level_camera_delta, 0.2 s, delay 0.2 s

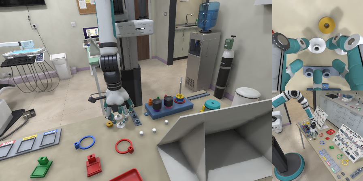R -103 406 504, 1 100 0, 55 -1 84, 55, tips 0 -36 147, 34 -11 146, 21 29 146, -21 29 147, -34 -11 147. Base. Camera 1319, -3 48 88, 100 7 0

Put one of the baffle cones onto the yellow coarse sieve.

R500504499499501500496t500504500i497501500m498497500r502497500l504501500 B500500500
